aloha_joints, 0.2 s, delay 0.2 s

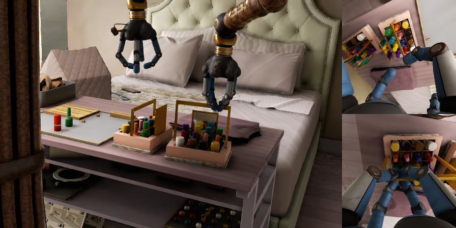R joints 50 72 -114 99 68 -70 -12, 630 -235 203, -1 1 -100, 37 93 1, 7, tips 0 -12 177, 12 -1 176, -2 14 177, -14 2 177. L joints 24 103 -132 118 77 -44 46, 543 68 298, 5 -7 -100, -64 76 -8, 30, tips 0 25 163, 146 0 157, -1 -25 163, -145 0 158. Torso joints 615. Base. Camera -594 -1002 553, 75 60 -26, 64 -77 6
[0.412, 1.795, -2.296, 2.063, 1.339, -0.768, 0.808, 0.15, 0.000, 0.025, 0.163, 0.146, 0.000, 0.157, -0.001, -0.025, 0.163, -0.145, 0.000, 0.158, 0.865, 1.260, -1.981, 1.720, 1.190, -1.228, -0.208, 0.03, 0.000, -0.012, 0.177, 0.012, -0.001, 0.176, -0.002, 0.014, 0.177, -0.014, 0.002, 0.177, 0.615, 0.000, 0.000, 0.000]

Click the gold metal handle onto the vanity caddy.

[0.412, 1.794, -2.296, 2.062, 1.339, -0.768, 0.809, 0.15, 0.000, 0.024, 0.162, 0.146, 0.000, 0.157, -0.001, -0.024, 0.163, -0.146, 0.000, 0.158, 0.869, 1.256, -1.983, 1.718, 1.184, -1.215, -0.220, 0.00, -0.006, 0.016, 0.156, -0.021, 0.020, 0.148, 0.014, -0.026, 0.142, 0.026, -0.019, 0.142, 0.615, 0.000, 0.000, 0.000]
